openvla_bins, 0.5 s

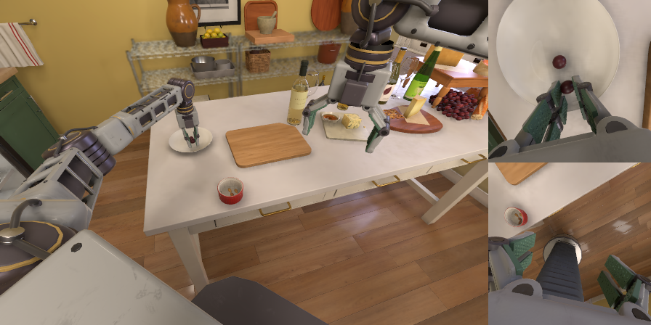R 195 -53 435, 0 74 68, 88 33 -36, 112. L -226 -97 908, 1 73 68, 94 -25 25, 21. Camera 1491, 0 -73 -68

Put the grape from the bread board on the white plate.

128 128 128 128 128 128 255 127 133 140 128 128 128 39
